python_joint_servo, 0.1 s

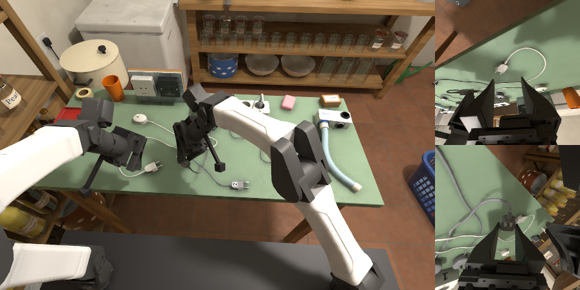R joints 43 54 53 50 62 18, 388 130 888, -7 59 -81, -49 69 54, 34. L joints 0 -9 130 34 80 -19, 348 286 910, 43 -17 -89, 36 93 -1, 55. Camera 26 4 1496, 57 3 -82, 6 -100 0
right.servo_j([0.747, 0.939, 0.920, 0.874, 1.076, 0.320])
right.gripper.move(0.034)
left.servo_j([-0.005, -0.158, 2.261, 0.590, 1.393, -0.333])
left.gripper.move(0.055)

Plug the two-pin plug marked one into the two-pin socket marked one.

right.servo_j([0.684, 0.960, 0.912, 0.874, 1.002, 0.540])
right.gripper.move(0.024)
left.servo_j([0.116, -0.207, 2.259, 0.604, 1.414, -0.533])
left.gripper.move(0.049)
